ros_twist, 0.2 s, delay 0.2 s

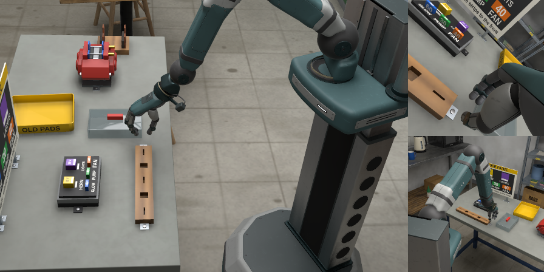R 571 -191 59, 0 0 -100, 93 -38 0, 24, tips 16 28 123, 21 67 125, 4 68 125. Base. Camera 1096 1080 1206, -39 -66 -64, -89 45 7

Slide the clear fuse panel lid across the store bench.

twist: {linear: {x: -0.060, y: -0.083, z: -0.011}, angular: {x: 0.01, y: 0.00, z: -0.19}}
gripper: {position: 0.028}
thumb: {thumb_x: -0.004, thumb_y: -0.062, thumb_z: 0.018}
index: {index_x: 0.000, index_y: 0.033, index_z: 0.010}
middle: {middle_x: 0.000, middle_y: 0.022, middle_z: 0.008}
cmd_vel: {linear: {x: 0.000, y: 0.000}, angular: {z: 0.00}}
